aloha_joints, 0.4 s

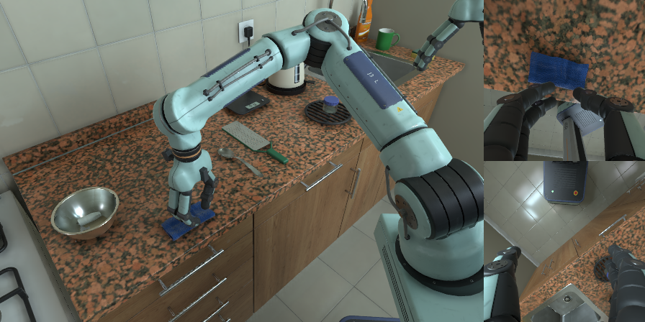R joints -36 31 1 79 -47 99 -79, 531 23 297, 0 0 -100, 0 100 0, 152, tips 0 -92 177, 15 90 178, -15 90 178. L joints 15 55 -105 110 39 90 -8, 169 700 60, 1 -1 -100, 86 -51 2, 30, tips 0 27 177, 15 -26 178, -15 -26 178. Torso joints 528. Camera -369 538 658, 77 7 -63, 7 -100 -2
[0.261, 0.969, -1.825, 1.911, 0.685, 1.578, -0.138, 0.20, 0.000, 0.027, 0.177, 0.015, -0.026, 0.178, -0.015, -0.026, 0.178, -0.629, 0.547, 0.013, 1.383, -0.814, 1.721, -1.384, 1.00, 0.000, -0.092, 0.177, 0.015, 0.090, 0.178, -0.015, 0.090, 0.178, 0.528]

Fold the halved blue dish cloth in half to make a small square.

[0.225, 0.910, -1.771, 1.847, 0.625, 1.615, -0.176, 0.20, 0.000, 0.027, 0.176, 0.015, -0.026, 0.178, -0.015, -0.026, 0.178, -0.630, 0.547, 0.013, 1.383, -0.814, 1.722, -1.384, 1.00, 0.000, -0.092, 0.177, 0.015, 0.090, 0.178, -0.015, 0.090, 0.178, 0.528]
